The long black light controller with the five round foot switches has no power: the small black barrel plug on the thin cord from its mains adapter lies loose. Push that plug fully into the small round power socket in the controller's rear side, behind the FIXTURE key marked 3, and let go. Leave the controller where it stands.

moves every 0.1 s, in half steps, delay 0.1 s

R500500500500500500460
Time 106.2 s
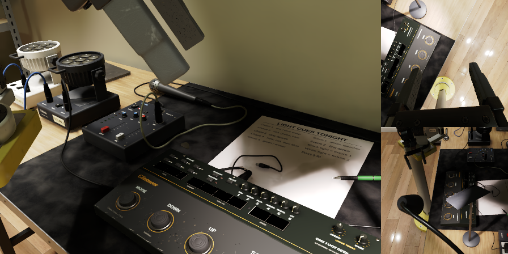C529 R499519310552585490487496401068

R501502504496496501460
R504504510486492502464
R509508522473480503500
R514512536460464506500
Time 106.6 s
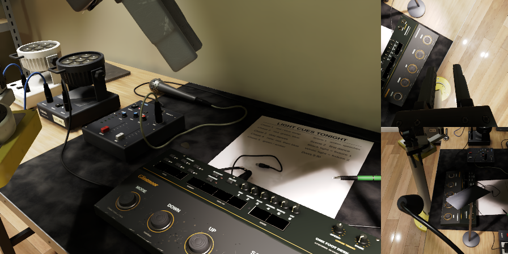C529 R500519312551585486492489401024

R521518554452446506500
R526524568447428504500
R527530575446418503500
R530532578446416500500
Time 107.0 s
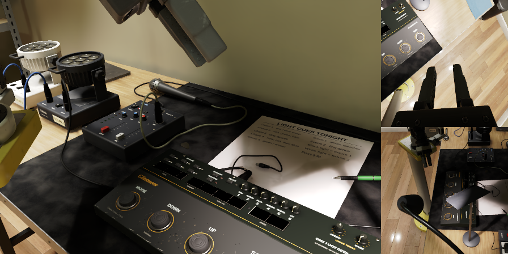C529 R504524324557580480533455417024

R528534579450414501500
R527538581453414507500
R525540579451416509500
R527542578449418506500
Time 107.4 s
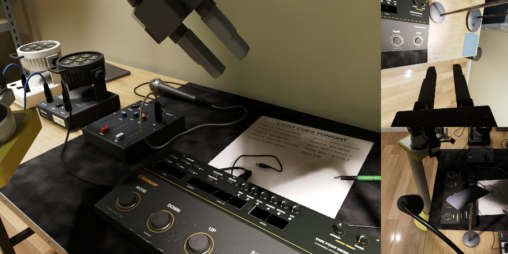C529 R510531340565576490571435473024

R525542577449418500500
R524544578449418497500
R524544575451424496500
R523542568454432490500
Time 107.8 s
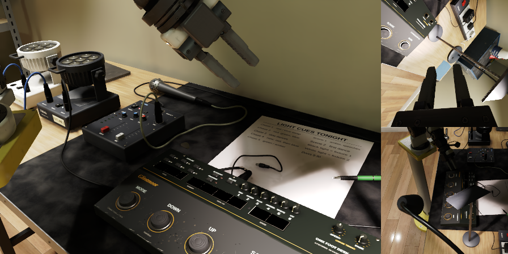C529 R515540356568574502567438541024

R523542568451432484500
R522546569449430479500
R524546569446430476500
R524550569444430480500
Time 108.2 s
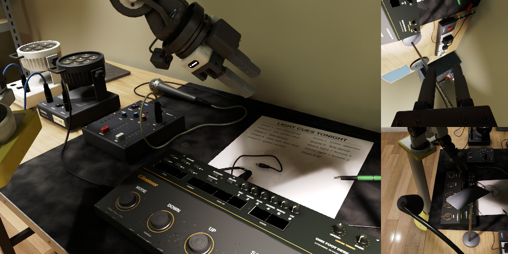C529 R519550370573567512528455585024

R522552569444432486500
R519556566443432490500
R519558563441432494500
R519560563441432499500
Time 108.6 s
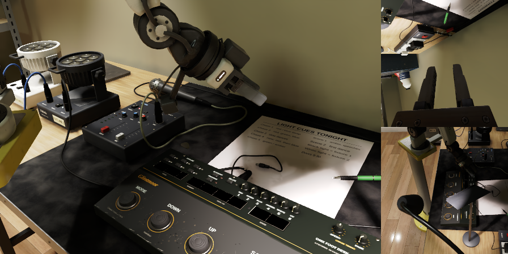C529 R524561385572566521477494597024

R516562563442432504500
R514564560443430508500
R512566556444430512500
R511562549450434513500
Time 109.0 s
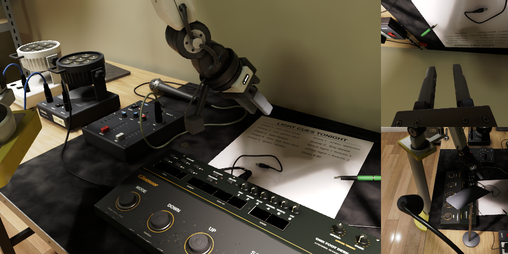C529 R527575398558578524433529568024

R510558544455436513500
R510560544457432515500
R510566544457428517500
R508560539462430518500
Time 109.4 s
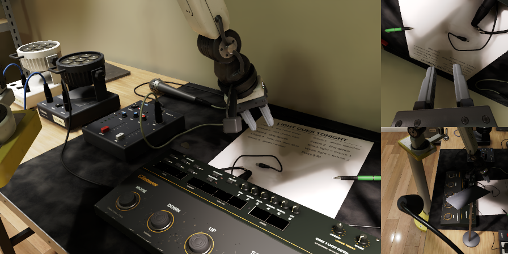C529 R529588408538590519408535516024

R504550531469438517500
R504544529475442517500
R504544526476440518500
R503544521476434521500
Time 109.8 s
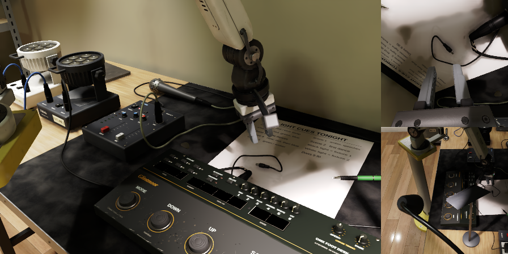C529 R530599415519598511408522466024

R500540518482438522500
R501532516488448519500
R501524510492464515500
R503516506495478510500
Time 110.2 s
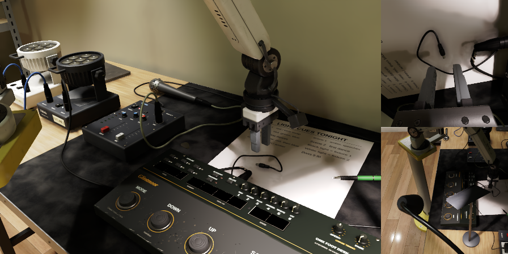C529 R531607418502600503429503430024

R500508503498488504500
hold
hold
hold
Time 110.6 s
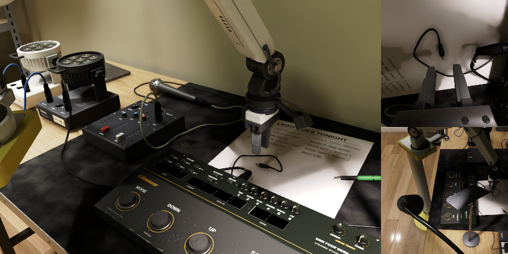C529 R530608419498600501434500425024

R509522498499500499494
R514544498497500497500
R511550498
R507542499499498499500
R504530499
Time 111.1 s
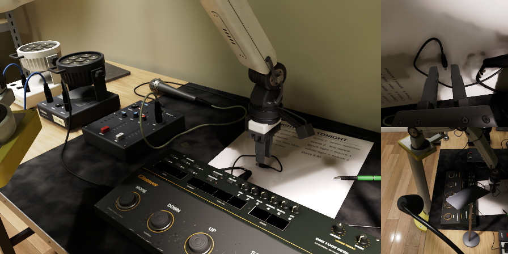C529 R532615419500600500434500425018

R500520500
R501510501
R500504500
hold
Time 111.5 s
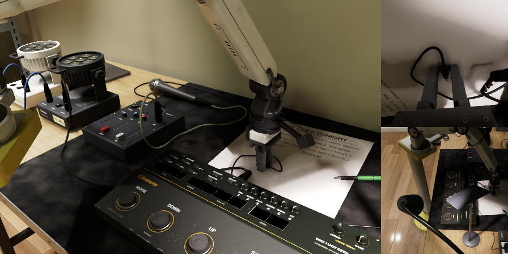C529 R533620419500600500435500424018

R500500500500500500482
hold
hold
hold
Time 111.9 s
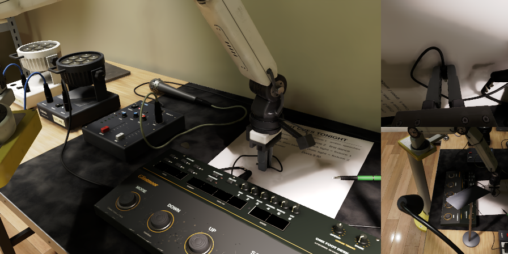C529 R533620419500600500435500424008

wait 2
R499494499500496500500
R497484500500488500500
R493472501498466504500
R484460503497444508500
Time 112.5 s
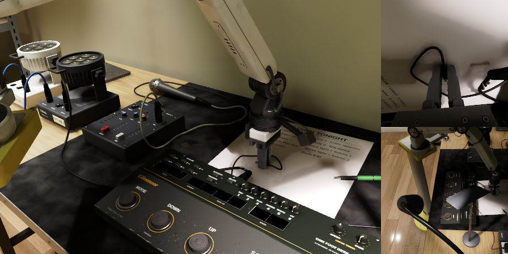C529 R533618418500600500440499420008

R467458502491428514500
R453464504485420516500
R443478505481418517500
R438494502478418514500
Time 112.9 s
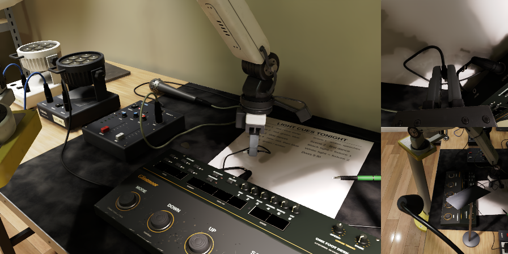C529 R525610419492599489490489401008

R439508501480416510500
R444518497483418505500
R452524492490422501500
R461526489496430501500
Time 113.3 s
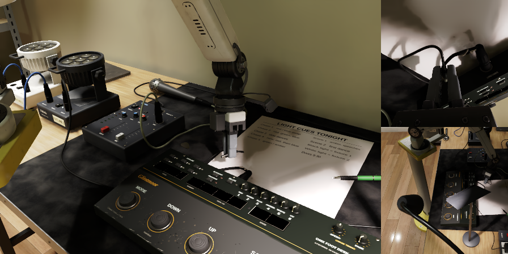C529 R513612419499596472549476416008

R470524487499448501500
R478518485500468500500
R487510488500484500500
R492504491
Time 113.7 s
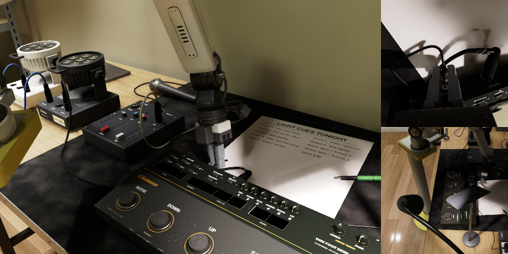C529 R507617416508596472574476437008

R496500496
hold
hold
hold
R490500495
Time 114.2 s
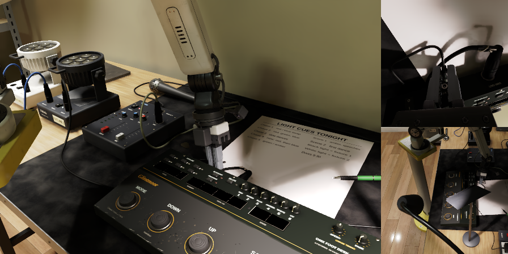C529 R506617415508596472575476438008

R484502491
R485502492
R491500492
R496500496
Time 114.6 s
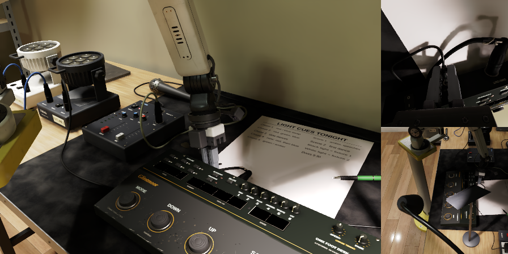C529 R503617413508596472575476438008

hold
hold
R497500497
R496502496
R495502494
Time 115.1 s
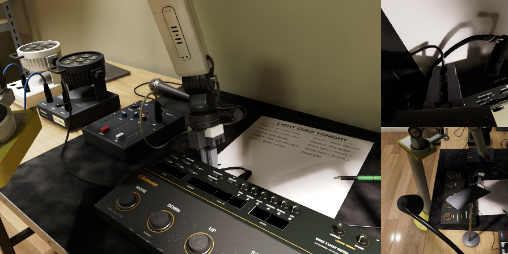C529 R503617413508596472575476438008

R495500494
R492500491
R489500488
R487500485
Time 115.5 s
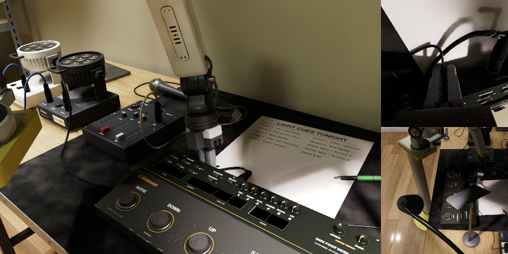C529 R502617412509596473575476438008

R485502484
R488502487
hold
R495502494
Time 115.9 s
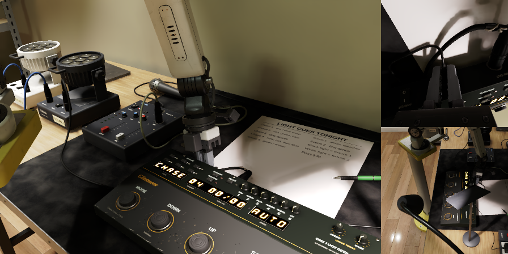C529 R501617411509596474575476438008

R499502499
R500502500
hold
hold
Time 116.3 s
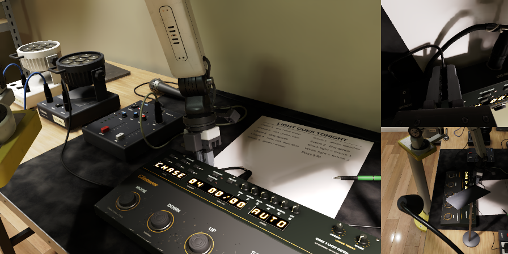C529 R501617411508596472575476438008

R496500496
R493500493
R492502491
hold
R496502496
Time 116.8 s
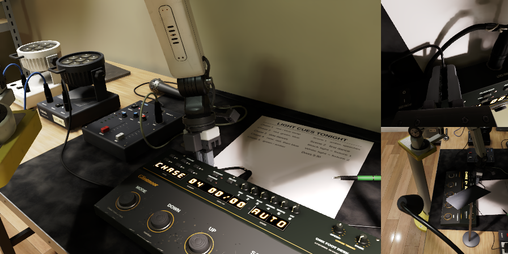C529 R501617411509596473575476438008

R500502500
R501502501
R501500501501500501500
hold
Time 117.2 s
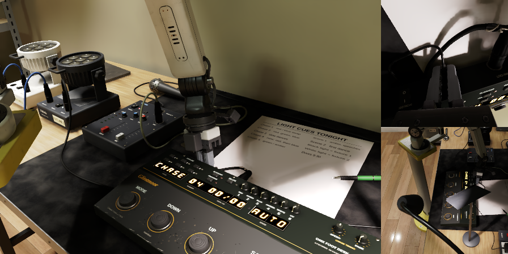C529 R501617411508596472575476438008

hold
R501500501500500500512
hold
hold
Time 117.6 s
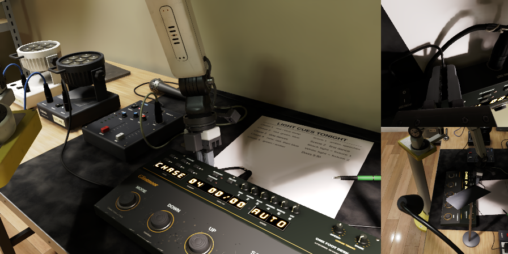C529 R501617411508596473575476438008

hold
R501500501
R501490504
R502476511
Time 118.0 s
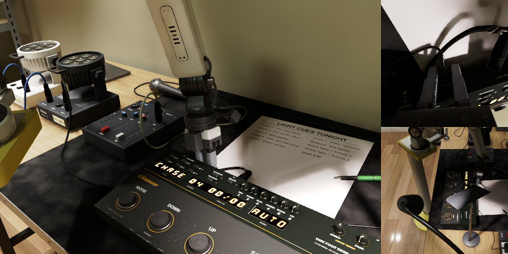C529 R501617411508596473575476438020

R503454521
R504436529
R504428531
R504434531
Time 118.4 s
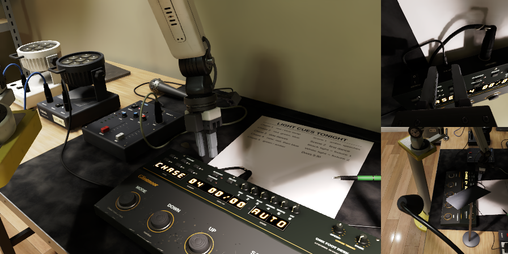C529 R502606416508596473575476438020

R504452523
R503470516
R501486507
hold
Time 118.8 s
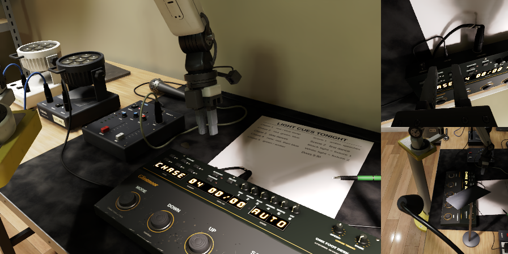C529 R503597420508596473575476438020

hold
hold
hold
hold
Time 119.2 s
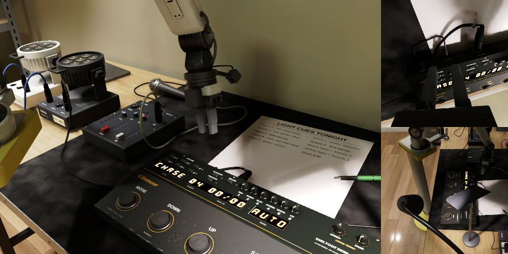C529 R503597420508596473575476438020

hold
hold
hold
hold
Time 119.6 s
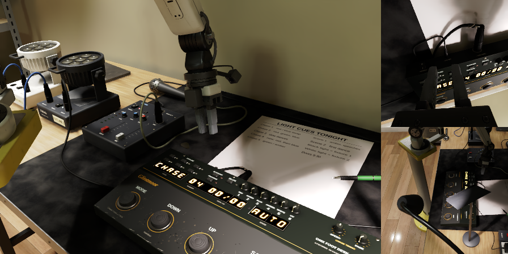C529 R503597420508596473575476438020

done
